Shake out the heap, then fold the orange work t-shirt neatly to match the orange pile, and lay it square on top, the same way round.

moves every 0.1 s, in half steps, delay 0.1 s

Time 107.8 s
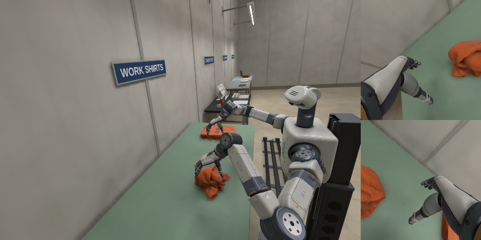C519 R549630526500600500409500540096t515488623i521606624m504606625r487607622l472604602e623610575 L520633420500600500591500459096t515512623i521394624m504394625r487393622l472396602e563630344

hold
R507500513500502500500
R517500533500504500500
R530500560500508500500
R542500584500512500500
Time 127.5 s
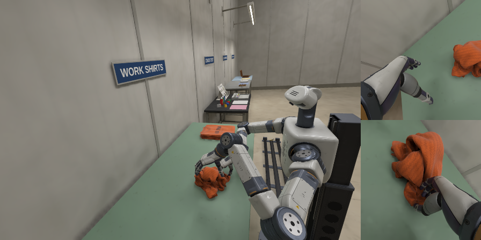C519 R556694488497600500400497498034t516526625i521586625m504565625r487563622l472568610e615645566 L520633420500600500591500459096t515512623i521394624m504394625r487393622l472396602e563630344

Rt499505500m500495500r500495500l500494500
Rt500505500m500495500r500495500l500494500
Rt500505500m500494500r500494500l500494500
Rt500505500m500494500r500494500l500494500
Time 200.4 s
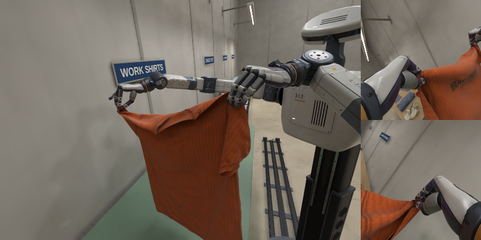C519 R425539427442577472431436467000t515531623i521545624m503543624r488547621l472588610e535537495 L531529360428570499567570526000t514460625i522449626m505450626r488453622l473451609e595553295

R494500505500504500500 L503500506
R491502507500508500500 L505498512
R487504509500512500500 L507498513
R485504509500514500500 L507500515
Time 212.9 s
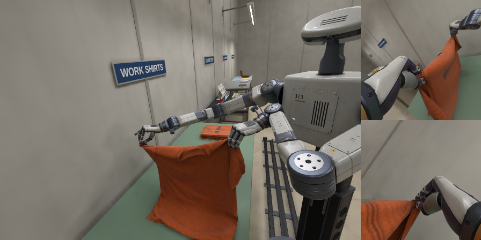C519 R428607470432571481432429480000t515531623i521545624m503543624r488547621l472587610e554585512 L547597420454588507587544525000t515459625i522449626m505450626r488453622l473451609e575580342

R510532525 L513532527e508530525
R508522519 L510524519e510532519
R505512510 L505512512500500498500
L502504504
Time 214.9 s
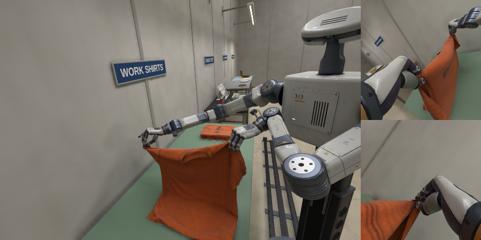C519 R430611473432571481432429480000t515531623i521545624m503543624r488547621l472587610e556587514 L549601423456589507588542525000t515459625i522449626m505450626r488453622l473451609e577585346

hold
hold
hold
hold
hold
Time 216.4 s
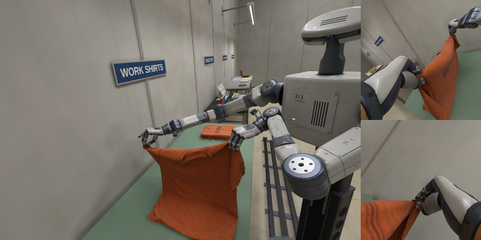C519 R430611474432571481432430480000t515531623i521545624m503543624r488547621l472587610e558587517 L549601424456589507588541525000t515459625i522449626m505450626r488453622l473451609e578585349

B467468500
R507496513 B461462499
B458458499
B458458500
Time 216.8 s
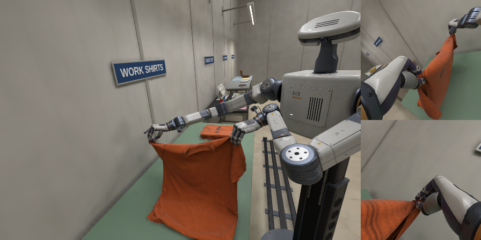C519 R440611494432571481432429480000t515531623i521545624m503543624r488547621l472587610e567587538 L558601444456589507588542524000t515459625i522449626m505450626r488453622l473451609e587585370

B461461500
B467466500
B474474500
B483484500
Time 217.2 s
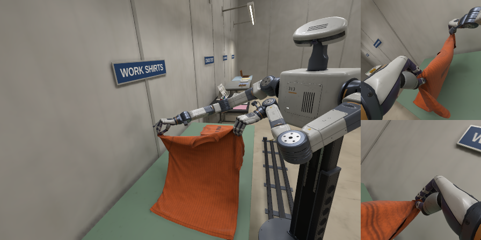C519 R450611518432571480432429481000t515531623i521545624m503543624r488547621l472587610e576587557 L568601467456589507588542524000t515459625i522449626m505450626r488453622l473451609e596585389

B493493500
hold
hold
hold
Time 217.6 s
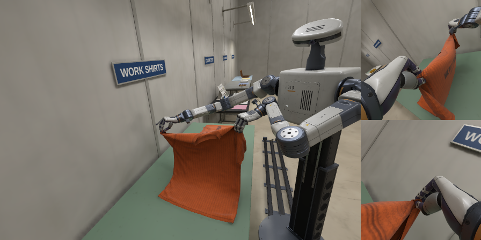C519 R450611518432571481432429480000t515531623i521545624m503543624r488547621l472587610e577587559 L568601468456589507588542525000t515459625i522449626m505450626r488453622l473451609e597585391

hold
hold
hold
hold
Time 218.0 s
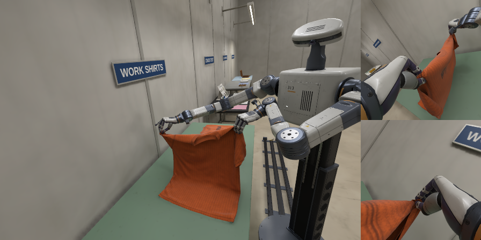C519 R451611519432571481432429480000t515531623i521545624m503543624r488547621l472587610e577587559 L569601469456589507588542524000t515459625i522449626m505450626r488453622l473451609e597585391

hold
hold
hold
hold
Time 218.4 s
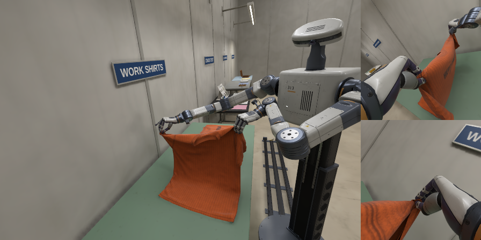C519 R450611519432571481432429480000t515531623i521545624m503543624r488547621l472587610e577587559 L569601468456589507588541525000t515459625i522449626m505450626r488453622l473451609e597585391

hold
L500502500
R500508498e500508500 L500508498e500508500
R500520500e500520500 L500520500e500520500
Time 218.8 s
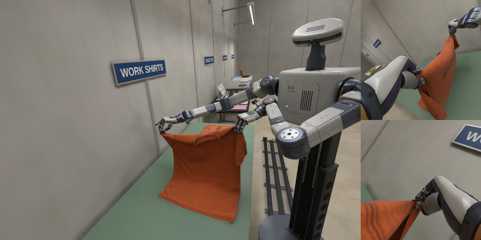C519 R450611519432571481432429480000t515531623i521545624m503543624r488547621l472587610e577587559 L569602469456589507588542525000t515459625i522449626m505450626r488453622l473451609e597586391

R500532500e500534500 L500532500e500532500
R500542502e500542500 L500542500e500542500
R500552500e500548498 L500552500e502548498
R500556500e500550496 L500554500e502550498
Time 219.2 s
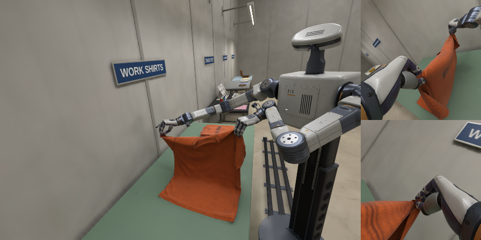C519 R451619519432571481432429480000t515531623i521545624m503543624r488547621l472587610e577595559 L569609469456589507588542525000t515459625i522449626m505450626r488453622l473451609e597594391

R500548500e500548498 L500548500e502546500
R500544500e500544500 L500544500e500544500
R500542500e500544500 L500542500e500544500
R500546500e500546500 L502544500e500544500
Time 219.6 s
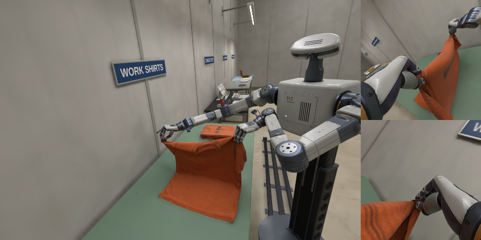C519 R451629519432571481432429480000t515531623i521545624m503543624r488547621l472587610e577605559 L569619469456589507588542525000t515459625i522449626m505450626r488453622l473451609e597603391

R500546500e500546500 L500546500e500546500
R500548500e500546500 L500546500e500546500
R500542500e500544500 L500542500e500544500
R500540500e500542500 L502540500e500542500
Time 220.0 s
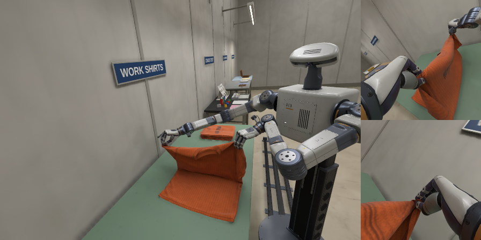C519 R450638519432571481432429480000t515531623i521545624m503543624r488547621l472587610e577614559 L569628469456589507588542525000t515459625i522449626m505450626r488453622l473451609e597612391

R500542500e500542500 L502542500e500542500
R500544500e500544500 L500542500e500542500
R500544500e500544500 L500544500e500544500
R500542500e500544500 L500542500e500544500
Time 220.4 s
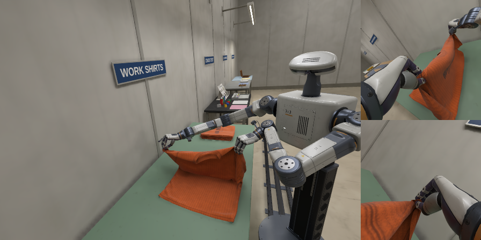C519 R450648519432571481432429480000t515531623i521545624m503543624r488547621l472587610e577623559 L569638469456589507588542525000t515459625i522449626m505450626r488453622l473451609e597621391

R500542500e500542500 L500542500e500544500
R500540500e500542500 L500540500e500540500
R500538500e500540502 L500538500e498540500
R500530500e498536504 L500530500e496536502
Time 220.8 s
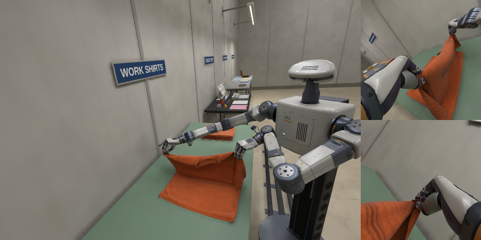C519 R450655519432571481432429480000t515531623i521545624m503543624r488547621l472587610e577631559 L569646469456589507588542525000t515459625i522449626m505450626r488453622l473451609e597630391

R500518500e498524504 L500518500e496524502
hold
R500500500
hold
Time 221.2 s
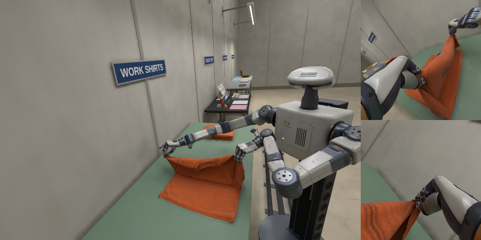C519 R450658519432571481432429480000t515531623i521545624m503543624r488547621l472587610e577634559 L569649469456589507588542525000t515459625i522449626m505450626r488453622l473451609e596633391

hold
hold
hold
hold
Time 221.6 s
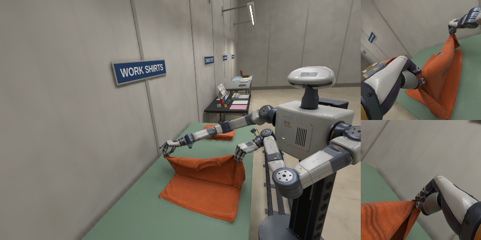C519 R450659519432571481432429480000t515531623i521545624m503543624r488547621l472587610e577634559 L569649469456589507588542525000t515459625i522449626m505450626r488453622l473451609e597633391

hold
hold
R500500500
hold
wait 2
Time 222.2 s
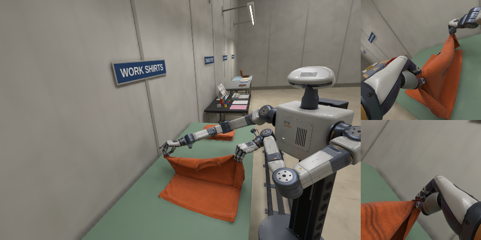C519 R450658519432571481432429480000t515532623i521545624m503543624r488547621l472587610e577634559 L569649469456589507588542525000t515459625i522449626m505450626r488453622l473451609e597633391

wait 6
B498497500
B491491500
B482483500
B473473500
B466465499
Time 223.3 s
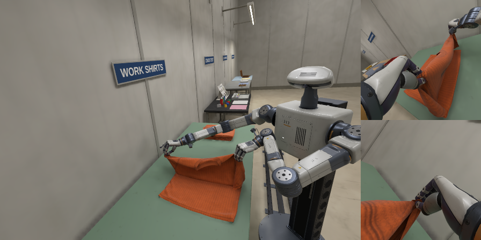C519 R454658527432571481432430480000t515532623i521545624m503543624r488547621l472587610e581634568 L572649477456589507588541525000t515459625i522449626m505450626r488453622l473451609e601633400

B461460499
B457457499
B455456500
B456456500
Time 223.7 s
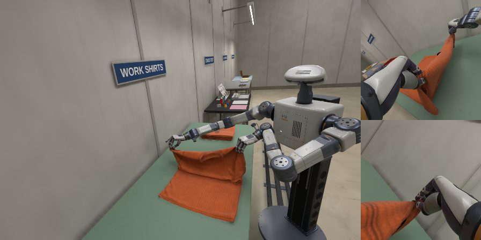C519 R463659549432571481432430480000t515532623i521545624m503543624r488547621l472587610e592634592 L581649498456589507588541524000t515459625i522449626m505450626r488453622l473451609e611633424

B458457499
B461461499
B466467499
B474474500
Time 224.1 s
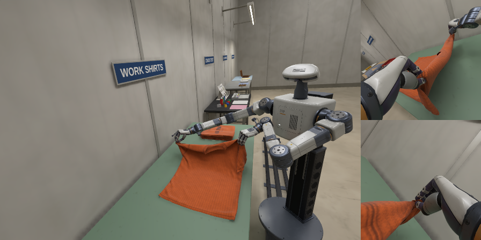C519 R475659575432571481432429481000t515532623i521545624m503543624r488547621l472587610e602634614 L593649524456589507588542524000t515459625i522449626m505450626r488453622l473451609e621633446

B482481500
B491491500
hold
hold
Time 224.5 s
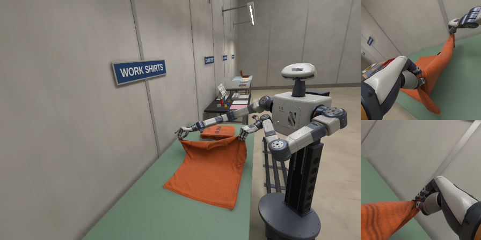C519 R478659582432571481432429481000t515532623i521545624m503543624r488547621l472587610e605634621 L596649531456589507588542524000t515459625i522449626m505450626r488453622l473451609e624633453

hold
hold
hold
hold
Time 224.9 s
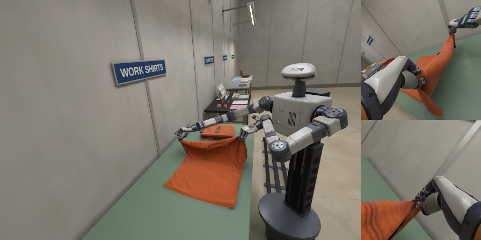C519 R478658581432571481432429481000t515532623i521545624m503543624r488547621l472587610e604634621 L596649530456589507588542524000t515459625i522449626m505450626r488453622l473451609e623633453

hold
hold
hold
hold
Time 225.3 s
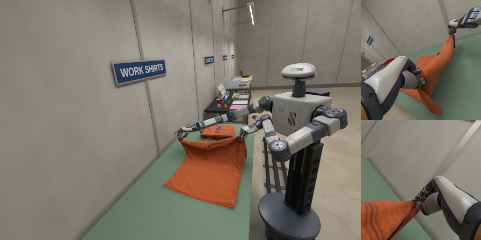C519 R478658581432571481432429481000t515532623i521545624m503543624r488547621l472587610e604634621 L596649530456589507588542524000t515459625i522449626m505450626r488453622l473451609e623633453

hold
hold
hold
hold
hold
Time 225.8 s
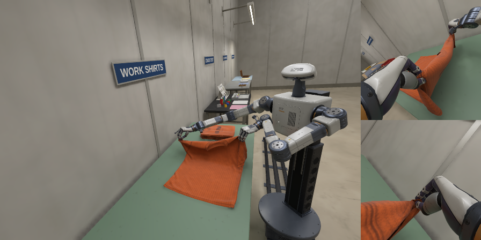C519 R478659581432571481432429481000t515532623i521545624m503543624r488547621l472587610e604634621 L596649530456589507588542524000t515459625i522449626m505449626r488453622l473451609e623633453

R504502502500502500500 L504504502500504500500
R508508503500502498500 L508510503500508498500e512520495
R514514505500504498500 L514518505500512498500e519536492
R517516508502506496500 L519522506500514498500e525544490
R521520506502506496500e522530498 L521524508500516498500e529546487
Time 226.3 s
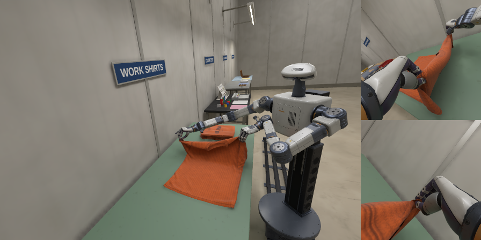C519 R481661582433572483430431482000t515532623i521545624m503543624r488547621l472587610e607638621 L598652531457590510590541517000t515459625i522449626m505449626r488453622l473451609e627639451

R519518508502506496500e522530496 L521524510502518496500e531546487
R521520508502506496500e522530496 L521526508502518496500e533546485
R519518510502506496500e522526496 L519524508500518498500e535544487
R519520508500506496500 L519526508500516498500e535542487
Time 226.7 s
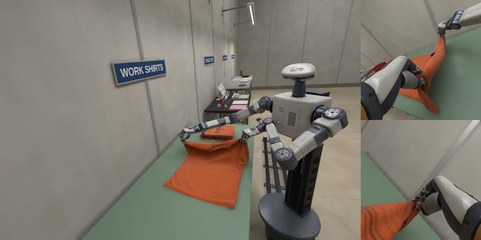C519 R485665584434574487427433485000t515532623i521545624m503543624r488547621l472587610e612643621 L602657533461591515592538506000t514459625i522449626m505449626r488453622l473451609e633648448

R519520508500506496500 L521524510500516498500e527528485
R519520508502506496500 L521524508500518496500e516514480
R519518508502506496500 L519524508500518496500e510506479
R521520506502506496500 L519526508502518496500e508504479
